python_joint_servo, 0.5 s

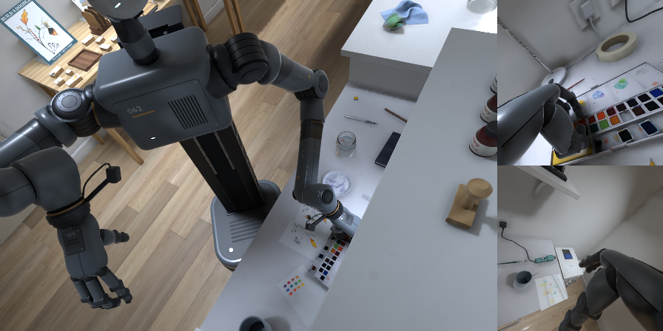R joints 76 69 -42 116 -107 94 -121, 494 -107 1258, 0 0 -100, 100 0 0, 96, tips 17 -13 122, 29 106 123, 6 107 125, -18 107 121. L joints -21 40 -26 101 -14 -60 98, 388 388 751, 4 -5 -100, -60 -80 2, 3, tips 17 -31 108, 25 -55 109, 6 -44 70, -13 -41 62. Torso joints 755. Base. Camera 710 230 1796, -56 -9 -82, 17 96 -22
right.servo_j([1.320, 1.212, -0.727, 2.023, -1.860, 1.641, -2.108])
right.gripper.move(0.096)
right.move_thumb(0.017, -0.013, 0.122)
right.move_index(0.029, 0.106, 0.123)
right.move_middle(0.006, 0.107, 0.125)
right.move_ring(-0.018, 0.107, 0.121)
left.servo_j([-0.361, 0.700, -0.456, 1.771, -0.241, -1.039, 1.712])
left.gripper.move(0.003)
left.move_thumb(0.017, -0.031, 0.108)
left.move_index(0.025, -0.055, 0.109)
left.move_middle(0.006, -0.044, 0.070)
left.move_ring(-0.013, -0.041, 0.062)
torso.move(0.755)
base.move(0.000, 0.000, 0.000)

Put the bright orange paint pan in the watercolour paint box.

right.servo_j([1.320, 1.211, -0.728, 2.022, -1.860, 1.641, -2.108])
left.servo_j([-0.360, 0.700, -0.456, 1.768, -0.239, -1.036, 1.712])
left.gripper.move(0.005)
left.move_thumb(0.017, -0.028, 0.108)
left.move_index(0.025, -0.058, 0.109)
left.move_middle(0.006, -0.044, 0.071)
left.move_ring(-0.013, -0.041, 0.063)
